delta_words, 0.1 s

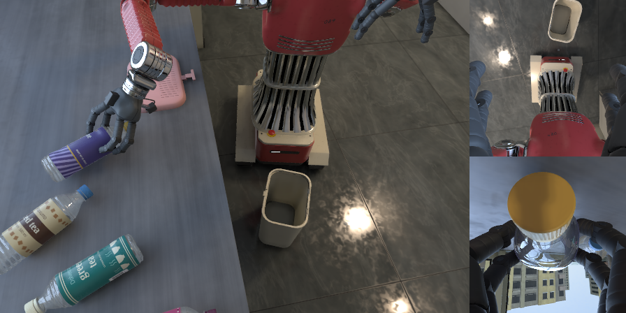R -309 665 493, -57 69 -45, 63 1 -78, 55, tips 19 -35 146, 18 36 146, -18 33 146, -18 -36 146. L 367 435 646, 0 100 0, -100 0 3, 126, tips 18 74 147, 18 -74 147, -18 -74 147, -18 74 147. Camera 1479, 3 83 56, 100 -3 0

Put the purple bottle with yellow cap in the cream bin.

R right 4 up 32 tipaway 1 ccw 2 close 15t500508499i500486497m500487498r500513498 L right 0 tipaway 0
